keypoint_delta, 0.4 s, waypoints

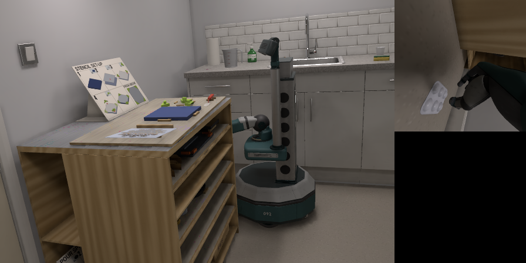R -114 1153 2226, -54 64 55, -72 0 -70, 20, tips 15 22 124, 15 71 125, 7 43 74. Base. Camera 1227, -3 28 96, 100 9 0

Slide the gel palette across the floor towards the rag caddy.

R481557512508501505500501501t500500500i500500500m500500499 B500500500
